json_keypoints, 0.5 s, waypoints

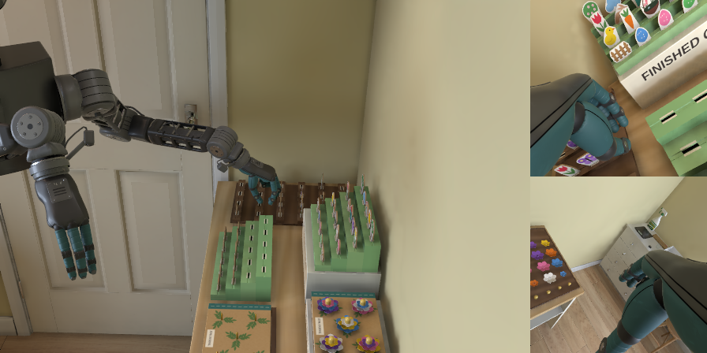R 611 69 463, 0 0 -100, 100 0 0, 96, tips 15 -12 123, 21 106 124, 4 106 125, -13 107 122. L 174 683 119, 6 10 -99, -51 -85 -12, 15, tips 15 -32 124, 24 -62 126, 7 -62 125, -10 -40 66. Base. Camera 1518 -62 1151, -74 41 -53, 48 88 1
{"right": {"points": [611.2, 68.7, 583.4, 553.2, 68.8, 463.4, 669.2, 68.8, 463.4], "thumb": [14.9, -12.0, 123.1], "index": [21.1, 105.6, 124.2], "middle": [3.9, 106.3, 125.3], "ring": [-12.5, 106.7, 121.6]}, "left": {"points": [166.5, 671.3, 238.4, 165.2, 668.1, 117.2, 182.9, 698.0, 121.3], "thumb": [14.7, -31.7, 124.2], "index": [23.6, -61.8, 125.6], "middle": [6.7, -61.6, 125.4], "ring": [-9.9, -40.4, 66.0]}, "base": [0.0, 0.0, 0.000]}

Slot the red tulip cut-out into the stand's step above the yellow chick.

{"right": {"points": [611.1, 68.8, 583.0, 553.1, 68.9, 463.0, 669.1, 68.9, 463.0]}, "left": {"points": [39.3, 800.3, 211.2, 37.2, 798.2, 89.9, 55.3, 828.1, 94.2], "thumb": [14.8, -31.4, 124.3], "middle": [6.7, -61.7, 125.3], "ring": [-9.9, -40.1, 65.7]}, "base": [0.1, 0.2, 0.000]}
